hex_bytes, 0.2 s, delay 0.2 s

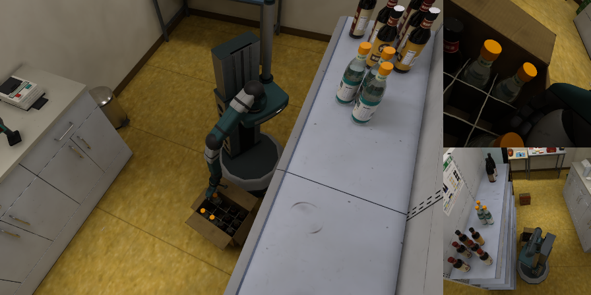R -235 1846 748, 19 98 10, -78 21 -59, 44, tips 15 17 124, 21 76 125, 4 76 125. Base. Camera 2104, -8 85 53, 100 10 0

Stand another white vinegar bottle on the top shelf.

8008008008008008009768008008008007B38008007BE7FF800800800
